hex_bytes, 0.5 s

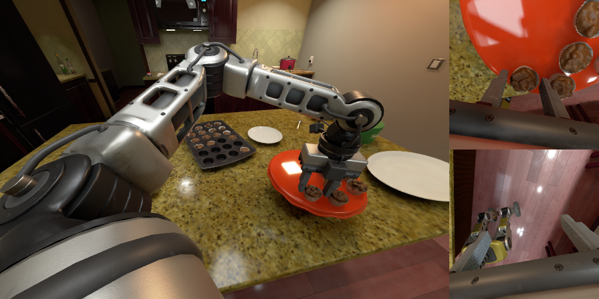R 429 44 -188, 0 100 0, 65 0 -76, 110. L 232 308 256, 0 100 0, 97 0 -24, 50. Base. Head 49 35. Camera 440, 0 58 81, 100 0 0

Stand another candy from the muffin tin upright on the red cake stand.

8008008008008008000008867966DC8008008008C5800800800800800
